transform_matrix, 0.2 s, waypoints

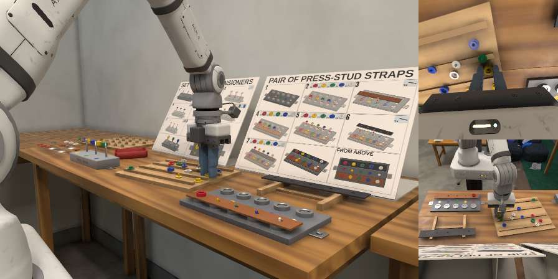R 570 209 24, 0 0 -100, 6 -100 0, 19. Camera 65 -409 212, 63 77 -13, 77 -64 -2
matrix: 0.998 0.060 -0.002 0.570 0.060 -0.998 0.002 0.209 -0.002 -0.002 -1.000 0.024; gripper: 0.019

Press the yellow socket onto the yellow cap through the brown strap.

gripper: 0.000
